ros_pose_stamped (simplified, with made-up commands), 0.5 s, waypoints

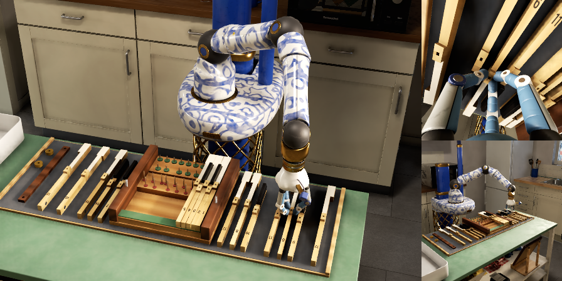R 496 343 40, 0 1 -100, -1 -100 -1, 8, tips 0 -15 147, 8 7 145, -8 7 144. Base. Camera 1909 507 1197, -80 -23 -55, -27 96 1
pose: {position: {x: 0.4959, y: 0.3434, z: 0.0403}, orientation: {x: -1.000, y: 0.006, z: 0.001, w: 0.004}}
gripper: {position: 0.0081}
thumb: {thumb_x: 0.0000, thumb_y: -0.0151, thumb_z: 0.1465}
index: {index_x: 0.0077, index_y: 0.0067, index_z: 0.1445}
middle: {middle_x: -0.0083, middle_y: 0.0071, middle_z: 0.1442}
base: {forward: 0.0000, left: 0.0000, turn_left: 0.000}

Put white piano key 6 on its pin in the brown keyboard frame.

pose: {position: {x: 0.4962, y: 0.3430, z: 0.0496}, orientation: {x: -1.000, y: 0.006, z: 0.001, w: 0.004}}
gripper: {position: 0.0087}
thumb: {thumb_x: 0.0000, thumb_y: 0.0077, thumb_z: 0.1342}
index: {index_x: -0.0132, index_y: -0.0075, index_z: 0.1278}
middle: {middle_x: 0.0125, middle_y: -0.0074, middle_z: 0.1280}
base: {forward: 0.0001, left: 0.0000, turn_left: 0.000}
